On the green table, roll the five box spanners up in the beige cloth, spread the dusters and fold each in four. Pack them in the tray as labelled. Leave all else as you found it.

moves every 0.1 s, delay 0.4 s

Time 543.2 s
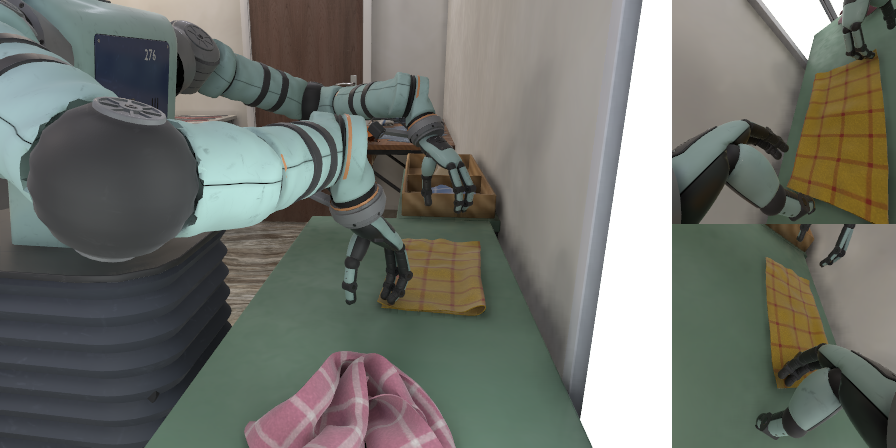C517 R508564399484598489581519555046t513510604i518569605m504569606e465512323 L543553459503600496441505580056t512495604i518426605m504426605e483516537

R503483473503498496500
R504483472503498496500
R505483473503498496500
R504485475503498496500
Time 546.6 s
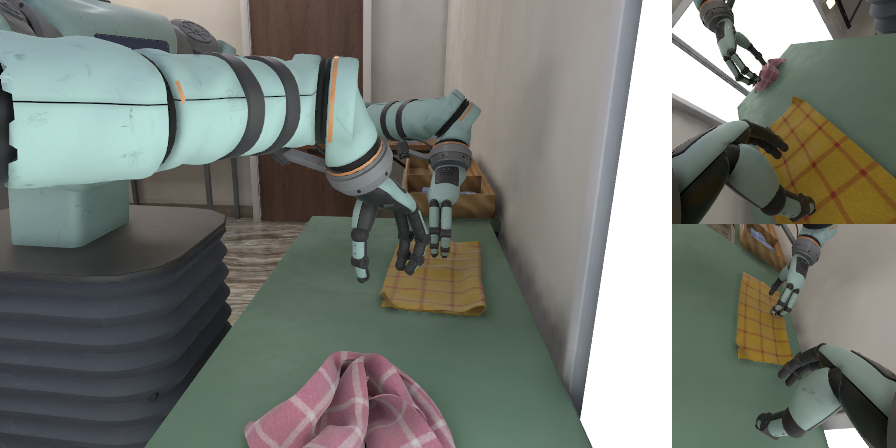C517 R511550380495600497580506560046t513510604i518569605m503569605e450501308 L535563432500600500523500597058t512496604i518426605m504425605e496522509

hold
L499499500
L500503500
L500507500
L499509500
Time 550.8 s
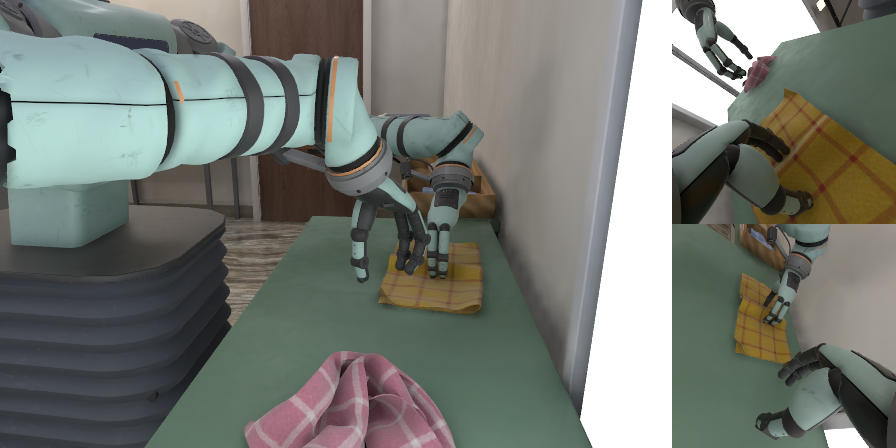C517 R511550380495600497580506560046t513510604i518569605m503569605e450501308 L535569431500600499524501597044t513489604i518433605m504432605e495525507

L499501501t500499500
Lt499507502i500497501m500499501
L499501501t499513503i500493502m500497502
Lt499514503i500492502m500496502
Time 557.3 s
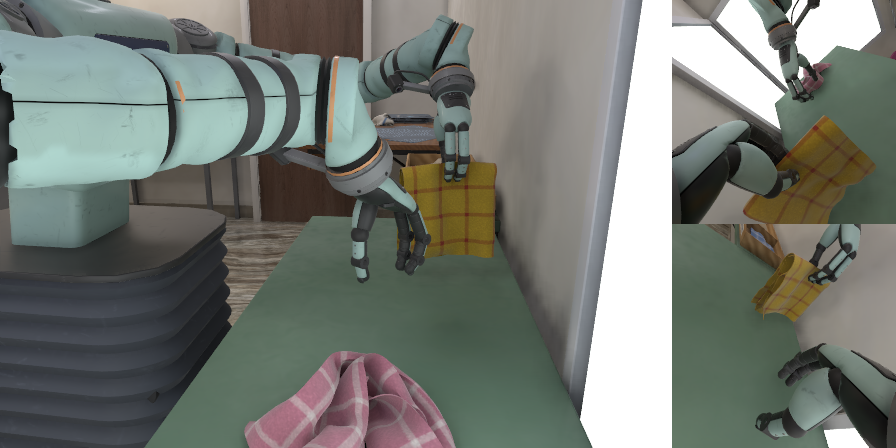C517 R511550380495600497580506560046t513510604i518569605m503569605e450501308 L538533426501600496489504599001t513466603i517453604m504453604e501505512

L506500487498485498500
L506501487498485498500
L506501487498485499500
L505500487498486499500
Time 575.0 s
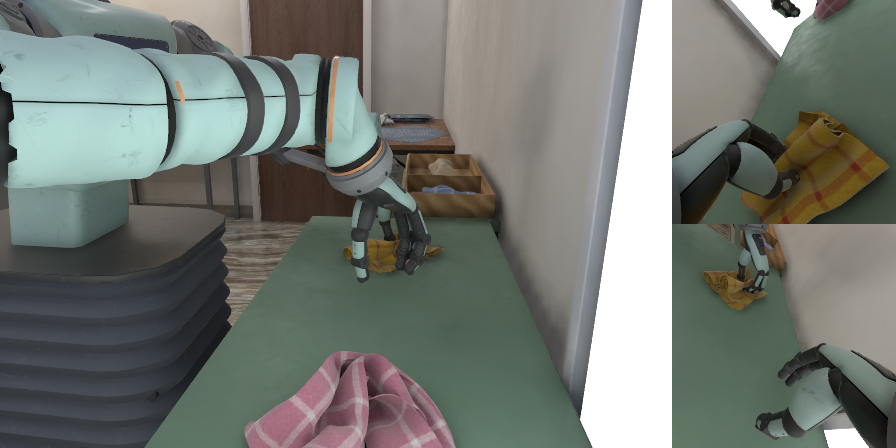C517 R511550381495600497580506560046t513510604i518569605m503569605e451501308 L522569449500600499435500576004t513466602i518450604m503448604e482521536

L498488501501500500500
L498487501
L498487501
L498488501
L498488501
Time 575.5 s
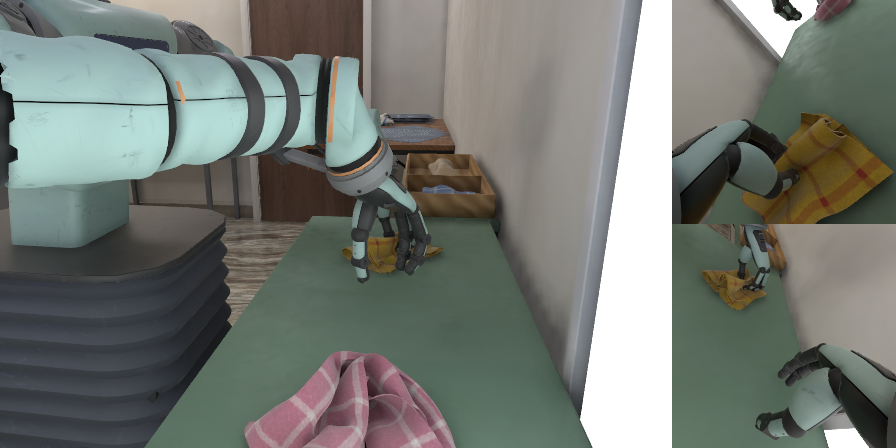C517 R511550381495600497580506560046t513510604i518569605m503569605e450501308 L522566449500600500435500576004t513466602i518450604m503449604e482519537

L499487501
L500484502500499500500
L501480504500498500500
L502478504
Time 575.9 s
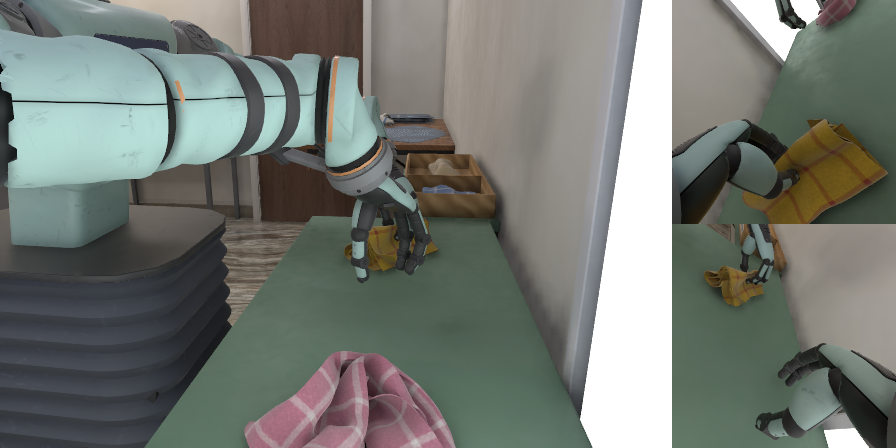C517 R511550381495600497580506560046t513510604i518569605m503569605e450501308 L521561449500600500435500576004t513466602i518450604m503449604e483516538

L502478504500499500500
L502478505500498500500
L502479505
L501487502
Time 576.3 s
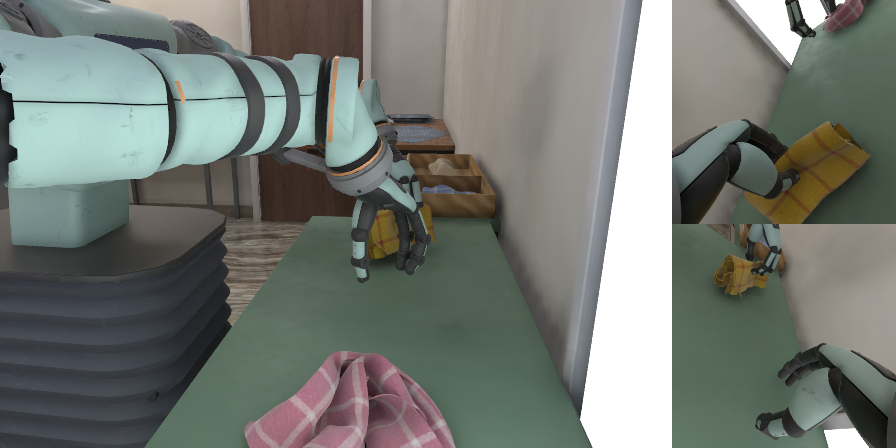C517 R511550381495600497580506560046t513510604i518569605m503569605e450501308 L522554451500600500433500575004t513466602i518450604m503449604e484510539

Li499505499
hold
hold
Lt501494498
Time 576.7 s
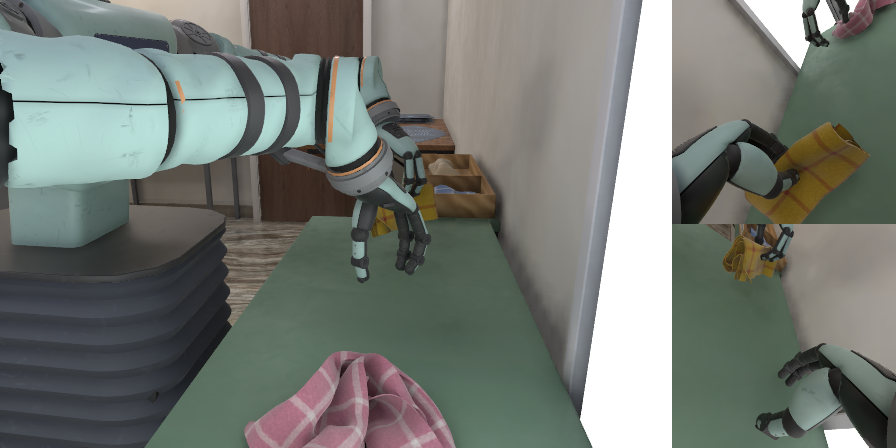C517 R511550381495600497580506560046t513510604i518569605m503569605e450501308 L523546452500600500432500573004t513466602i518450604m503449604e484505540

hold
Lm500502500
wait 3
Lt501493498i500506498
hold
L502496507500498500500
L507493519500495500500m500502499
L511492527500494500500
L512491530500494499500
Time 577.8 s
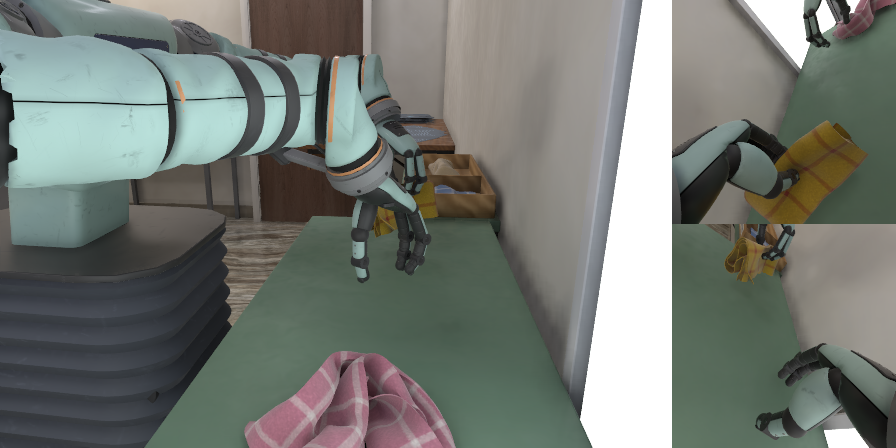C517 R511550381495600497580506560046t513510604i518569605m503569605e450501308 L523546452500600500432500573003t513466603i517450604m503449604e484505540

L512492530500494500500
L512491529500494500500
L512491529501493500500
L512492529501493500500
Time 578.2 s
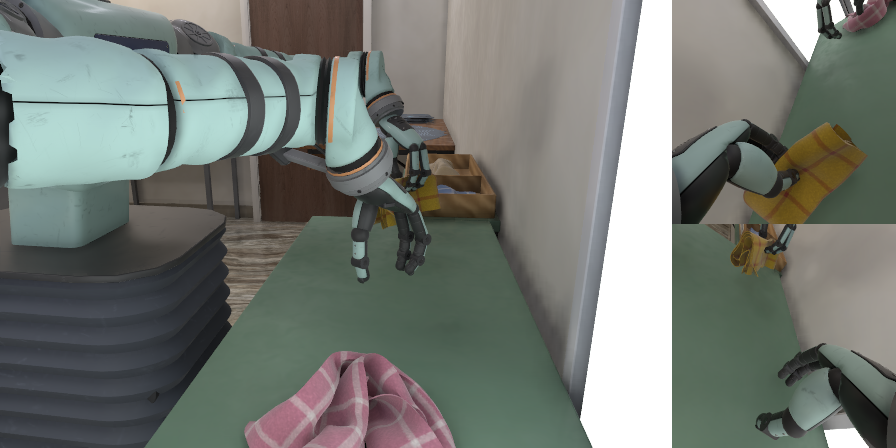C517 R511550381495600497580506560046t513510604i518569605m503569605e450501308 L527544461500600500427500569003t513466603i518450604m503449604e479500546

L512491529500494499500
L511491529500494499500
L512493530500493500500
L514496530500492500500
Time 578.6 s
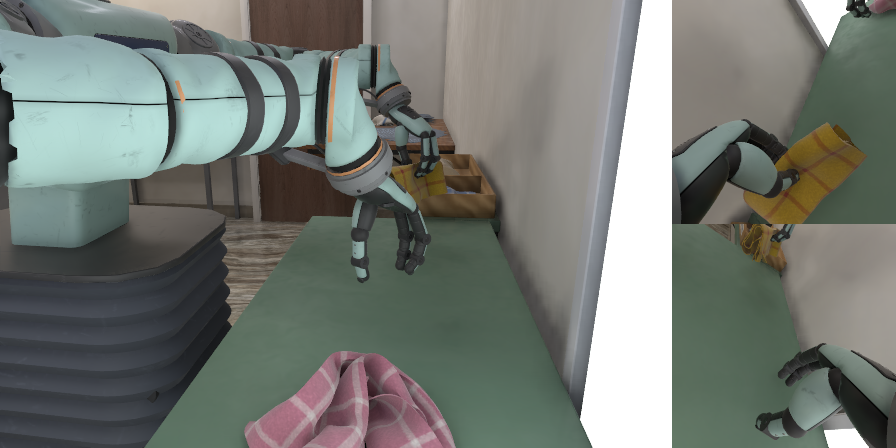C517 R511550381495600497580506560046t513510604i518569605m503569605e450501308 L533541474500600500421499561003t513466603i518450604m503449604e473495551

L515498531501492500500
L515499532501492500500
L515498531500492499500
L515498530500492499500
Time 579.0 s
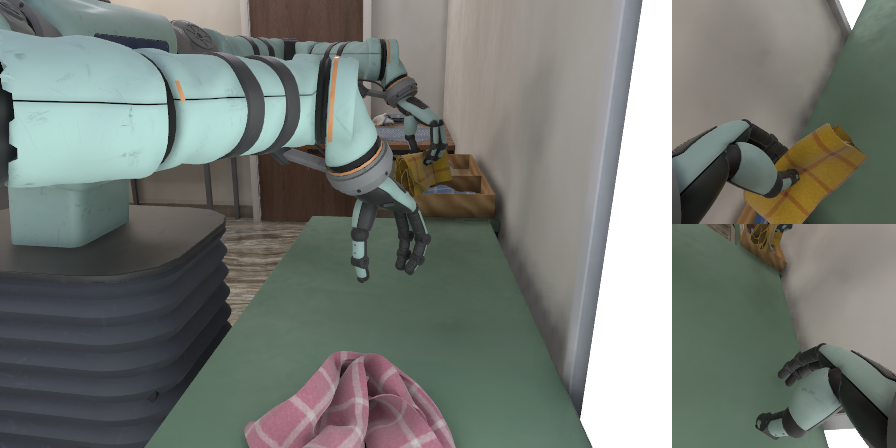C517 R511550381495600497580506560046t513510604i518569605m503569605e450501308 L540538489500600500414500551003t513466603i518450604m503449604e468491555

L515498531501492500500
L515498531501492500500
L515498530500491499500
L515498530500491499500
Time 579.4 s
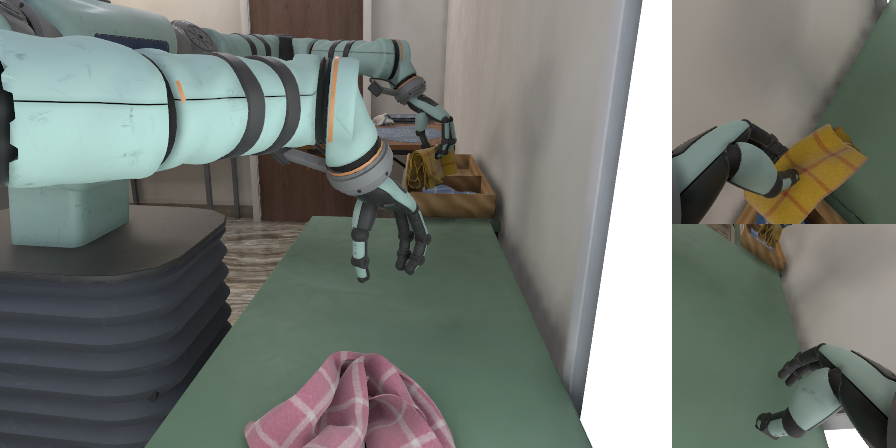C517 R511550381495600497580506560046t513510604i518569605m503569605e450501308 L547538504500600500408500540003t513466603i518450604m503449604e466489556

L513500527501493500500
L510503520501495500500
L508504516500495499500
L507505515500495499500
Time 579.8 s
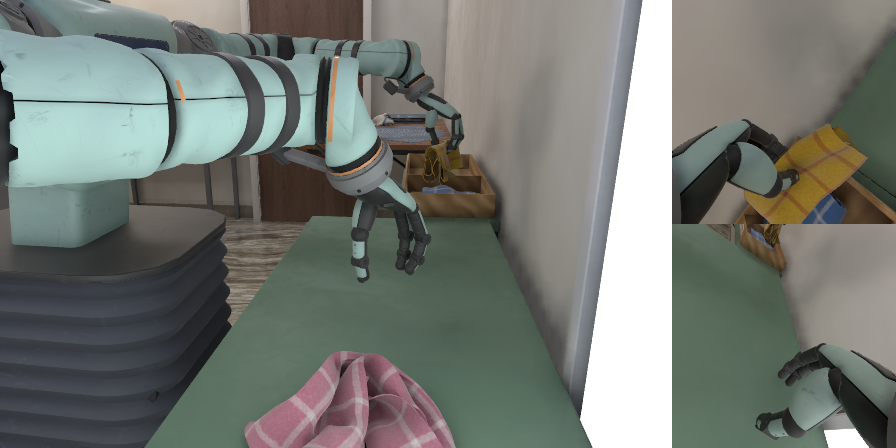C517 R511550381495600497580506560046t513510604i518569605m503569605e450501308 L554538516500600500404500529003t512466603i518450604m503449604e466489556

L507506514501495500500
L507506514501495500500
L505503511
L502500505
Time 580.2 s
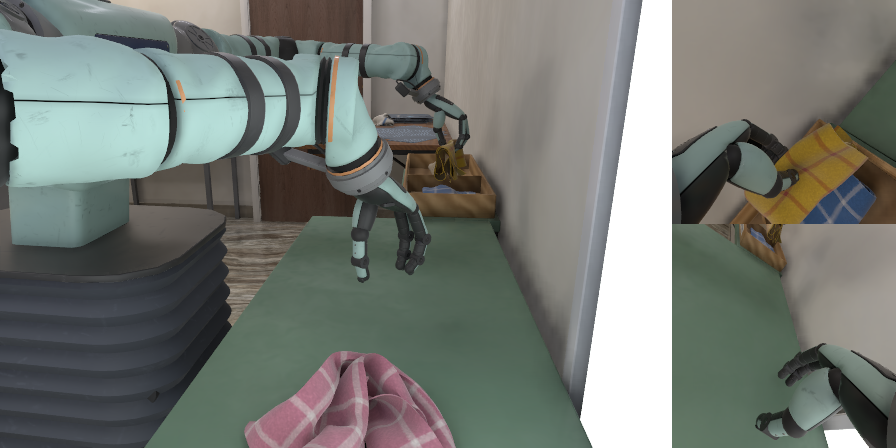C517 R511550381495600497580506560046t513510604i518569605m503569605e450501308 L559540526500600500402500520003t512466603i518450604m503449604e467491556

L500499500500499499500
L499498499
hold
hold
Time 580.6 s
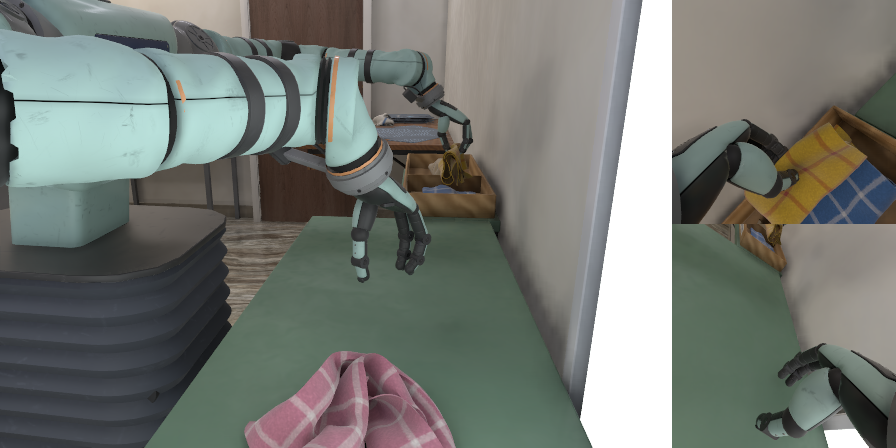C517 R511550381495600497580506560046t513510604i518569605m503569605e450501308 L562543531500600500401500516003t512466603i518450604m503449604e468493555

L498499500500500499500
L494501501499500495500
L489503502499500491500
L487504503498500488500
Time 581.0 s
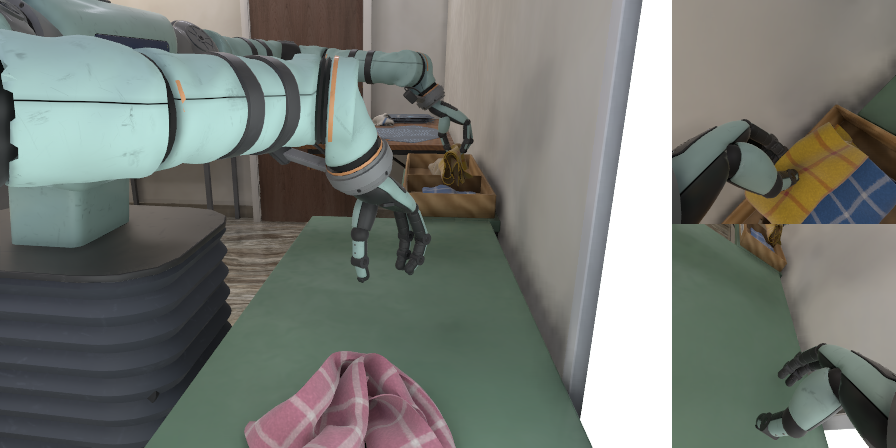C517 R511550381495600497580506560046t513510604i518569605m503569605e450501308 L562543531500600500401500515003t512466603i518450604m503449604e468493555

L487505502498500488500
L488505502498500488500
L490506502498501489500
L495506500499501493500
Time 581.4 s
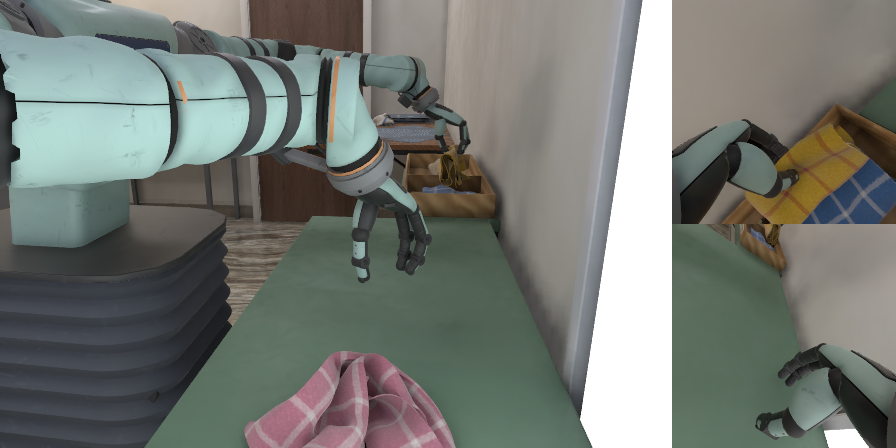C517 R511550381495600497580506560046t513510604i518569605m503569605e450501308 L559544531510599499402510515003t512466603i518450604m503449604e461491559

L501507498499500496500
L504507498499500497500
L505506499
L507504499500500499500
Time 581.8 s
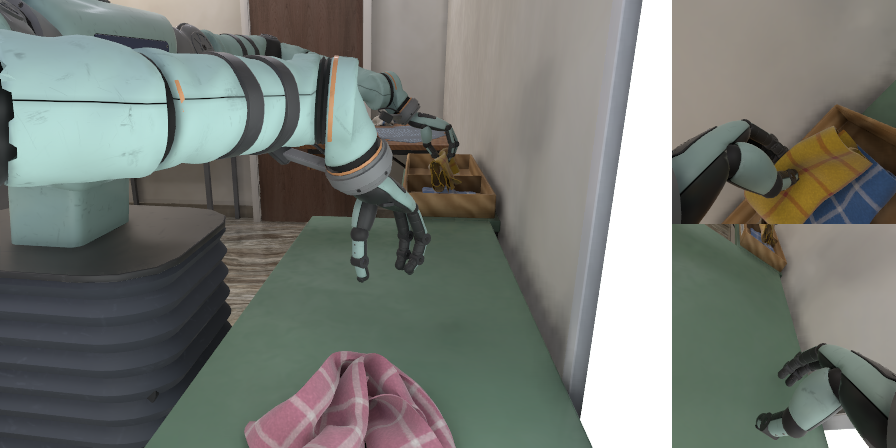C517 R511550381495600497580506560046t513510604i518569605m503569605e450502308 L556547533527596496405527515003t512466603i518450604m503449604e455490561

L508503498
L509502498
L509502497
L509502498
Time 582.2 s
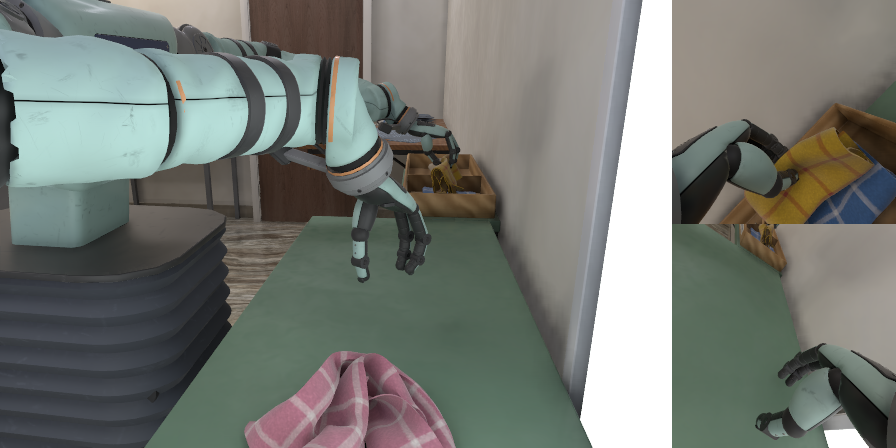C517 R511550381495600497580506560046t513510604i518569605m503569605e451501308 L559551532530595495406531515003t512466603i518450604m503449604e457495560

L509502498
L509501498501500501500
L508501498501500502500
L508499498501500503500
